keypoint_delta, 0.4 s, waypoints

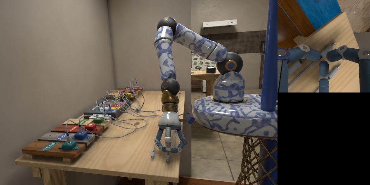R 85 377 624, -12 84 -53, -94 -26 -20, 12, tips 0 -15 129, 12 7 128, -12 7 128. Base. Camera 395, -1 23 97, 100 6 0

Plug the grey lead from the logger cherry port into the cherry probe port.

R495514499508503502490497498t500496503i504503505m495503505 B500500500
